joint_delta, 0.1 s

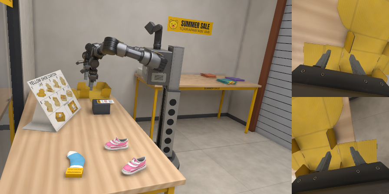R joints 105 24 -118 71 -63 26 -52, 646 -229 108, 4 20 -98, 22 -96 -19, 60. L joints 107 14 -115 93 -59 10 4, 574 87 104, 12 -14 -98, 22 -96 16, 60. Torso joints 652. Base. Camera 420 1877 550, -16 -95 -27, -99 14 9

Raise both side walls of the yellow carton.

R497565483531505489460500 L504554481599492468526500 T499
